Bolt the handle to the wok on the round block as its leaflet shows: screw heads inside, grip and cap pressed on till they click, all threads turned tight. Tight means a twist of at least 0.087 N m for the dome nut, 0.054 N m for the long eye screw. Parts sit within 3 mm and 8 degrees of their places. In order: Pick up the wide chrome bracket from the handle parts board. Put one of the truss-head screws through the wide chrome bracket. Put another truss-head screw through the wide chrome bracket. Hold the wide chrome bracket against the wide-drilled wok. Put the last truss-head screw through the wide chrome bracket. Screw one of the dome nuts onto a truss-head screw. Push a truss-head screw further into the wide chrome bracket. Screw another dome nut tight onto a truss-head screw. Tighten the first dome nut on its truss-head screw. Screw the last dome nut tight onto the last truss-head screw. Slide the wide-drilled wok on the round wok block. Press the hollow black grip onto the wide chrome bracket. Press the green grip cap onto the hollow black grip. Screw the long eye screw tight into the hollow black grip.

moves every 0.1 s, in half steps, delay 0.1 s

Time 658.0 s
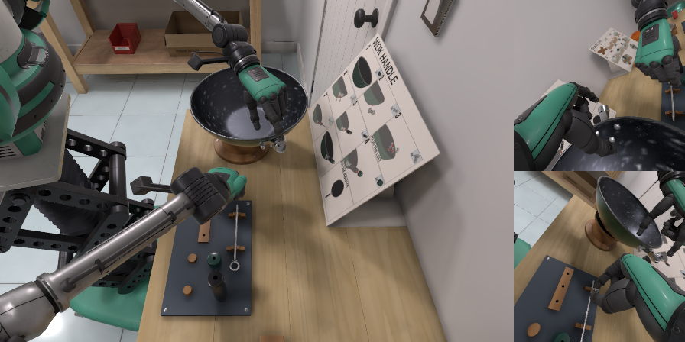C552 R480638336495600500523501597000t515536624i516556625m507545563r490543556l478542551e428565251 L506620373521591465450541576056t515502624i515405625m506457574r490459566l478461559e425571466

R517492521500528527500 L501500502497506499500
R518492520499522531500 L502502504497506499500
R520494519499520534500e533546526 L502500504496506497500
R520494519499518536500 L502500504496506497500
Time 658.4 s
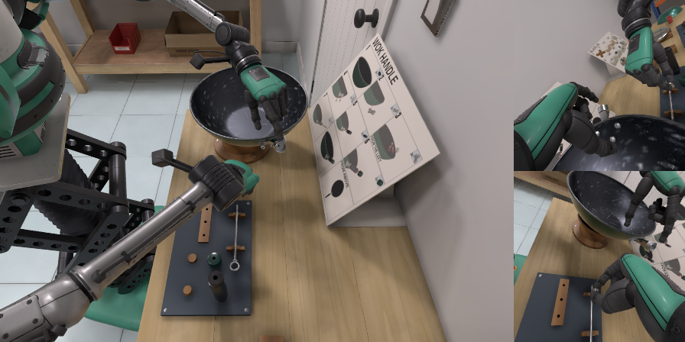C552 R482637340477597501537508592000t515536624i516556625m507545563r490543556l478542551e431572254 L506620373521591463453542578056t515502624i515405625m506457574r490459566l478461559e425574466

R519494517499518536500 L501502502497506499500
R517494516499518536500 L501502502499504498500
R519494516499518534500 L501500502497504499500
R519496517499518536500 L502500504496506497500
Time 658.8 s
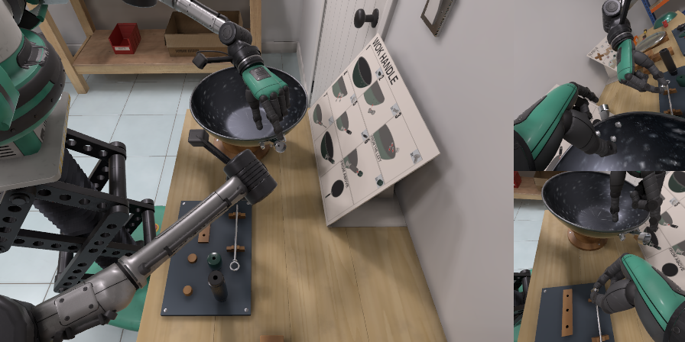C552 R486635344451587506547521586000t515536624i516556625m507545563r490543556l478542551e440582262 L506620373520590460457544578056t515502624i515405625m506457574r490459566l478461559e424578466

R519496517499518536500 L502500504496506497500
R518496518499518536500 L501500502497506499500
R517496516499518534500 L501500502497506499500
R517496516499520534500 L499502503499506498500
